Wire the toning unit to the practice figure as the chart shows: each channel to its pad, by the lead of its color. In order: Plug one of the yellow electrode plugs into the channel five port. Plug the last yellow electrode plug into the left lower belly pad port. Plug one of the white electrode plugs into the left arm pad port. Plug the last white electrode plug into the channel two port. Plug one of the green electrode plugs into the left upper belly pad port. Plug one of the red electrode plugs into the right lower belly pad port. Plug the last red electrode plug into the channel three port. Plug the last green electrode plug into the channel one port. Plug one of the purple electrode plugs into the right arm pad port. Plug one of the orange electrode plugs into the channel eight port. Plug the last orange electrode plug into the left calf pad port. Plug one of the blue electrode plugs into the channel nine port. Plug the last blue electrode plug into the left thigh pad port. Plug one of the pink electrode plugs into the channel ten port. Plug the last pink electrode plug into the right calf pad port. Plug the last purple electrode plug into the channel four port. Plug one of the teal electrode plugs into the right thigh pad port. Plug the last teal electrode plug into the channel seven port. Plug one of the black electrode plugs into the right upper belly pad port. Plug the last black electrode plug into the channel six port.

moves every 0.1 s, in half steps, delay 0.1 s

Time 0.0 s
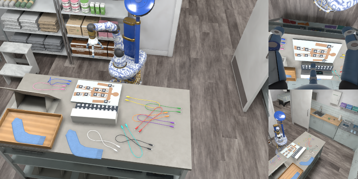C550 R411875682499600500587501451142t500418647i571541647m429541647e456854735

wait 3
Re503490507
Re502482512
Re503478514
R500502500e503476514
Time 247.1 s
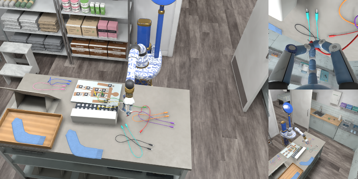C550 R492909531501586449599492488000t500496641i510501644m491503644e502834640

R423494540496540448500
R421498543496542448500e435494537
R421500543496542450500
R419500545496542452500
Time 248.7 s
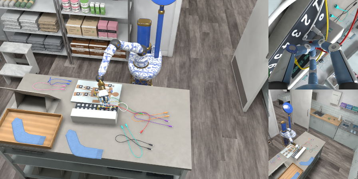C550 R447927557523566429518425436000t500497641i510500644m491503644e463843663

hold
R500504500500500498500
R500508500500502494500m527486479
R500510502500504494500
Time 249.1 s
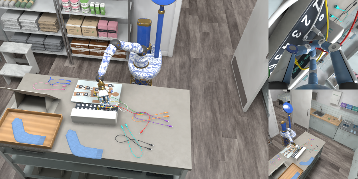C550 R447927557524566429516425436000t500497641i510500644m491504645e462843663

R498508502500504494500
R498504502497506492500i471489479
R498502502495506490500
R498502502495506492500i471489478m527486478
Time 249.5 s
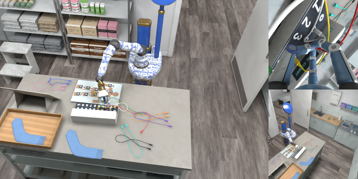C550 R447928557525563426509423437000t500497641i510500645m491504645e460845665

R496502502497506492500t500514491
R498502502497506492500
R498502502497506492500
R498502504497506492500
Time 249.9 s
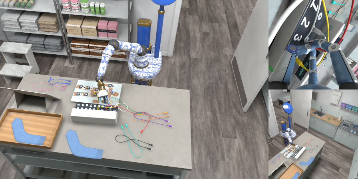C550 R446929558525560424502421439000t500498642i510500645m491504645e458846667

R500504502498504494500
R500504500
R500504500
R500500500
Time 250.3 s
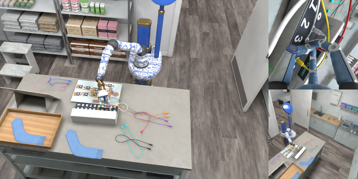C550 R446929558525558423498420440000t500498642i510500645m491504645e457847668

hold
hold
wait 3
R498500500
R498500500498502500500
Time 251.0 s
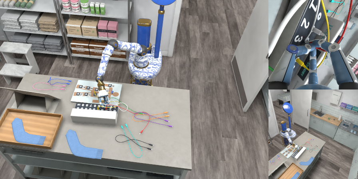C550 R446929558525558423498420439000t500498642i510500645m491504645e457847668

R498502500
R498502500498500502500
R500502500
hold
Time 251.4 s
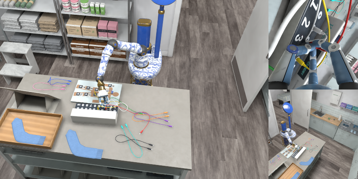C550 R446929558524557422499419441000t500498642i510500645m491504645e456848669

R500504500
hold
R500500500
hold
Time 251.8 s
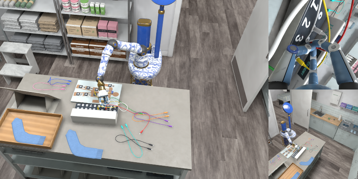C550 R446929558524557422499419441000t500498641i510500645m492505645e456848669

hold
hold
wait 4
R500502498
hold
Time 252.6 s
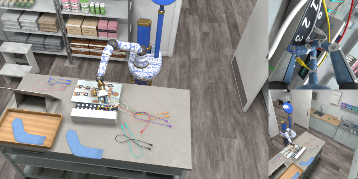C550 R446929558524557422499420441000t500498641i510500645m492505645e456848669

hold
R500500500
hold
hold
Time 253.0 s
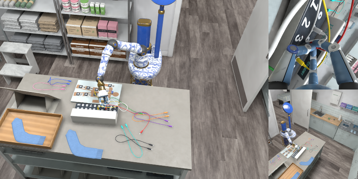C550 R446929558524557422499420441000t500498641i510500645m492505645e456848669

hold
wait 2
R502500500
R502502500502500498500
R502502500
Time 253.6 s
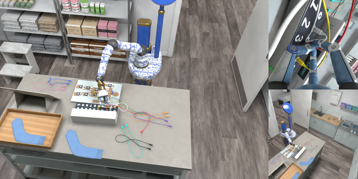C550 R446929558525558422498420440000t500498641i510500645m492505645e456848668

R502502500500500500500
hold
R500504498
hold
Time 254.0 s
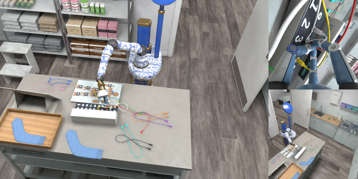C550 R446930558525557422498420440000t500498641i510500645m492505645e456848668

R500500500
hold
hold
hold
hold
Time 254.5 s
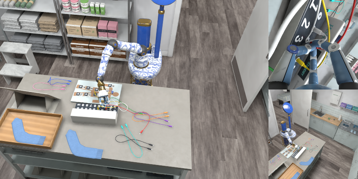C550 R446930558525558422498420440000t500498641i510499645m492505645e456848668

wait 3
R500502498
hold
R500504500
hold
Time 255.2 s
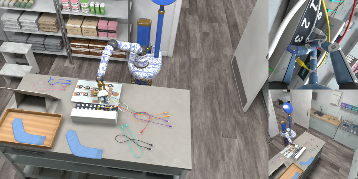C550 R446930558525558422498420440000t500498641i510500645m492505645e456848668

R500500500
hold
hold
hold
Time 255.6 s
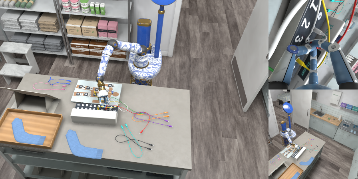C550 R446930558525558422498420440000t500498641i510499645m492505645e456848668

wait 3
R500500498500500502500
R498502500498500502500
hold
R498502500500500500500
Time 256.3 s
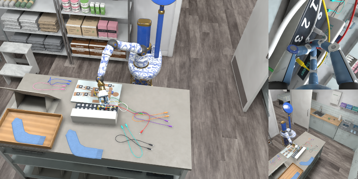C550 R446930558524557422499419441000t500498641i510499645m492505645e456848669

R500504498
hold
R498500500t500513491
hold
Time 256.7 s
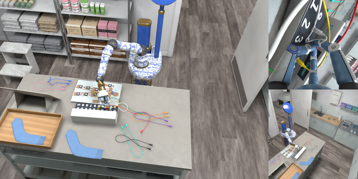C550 R446930558524557422499419441000t500499641i510499645m492506645e456848669

hold
hold
R500500500
hold
R500502500t500514490i470489477m527483477
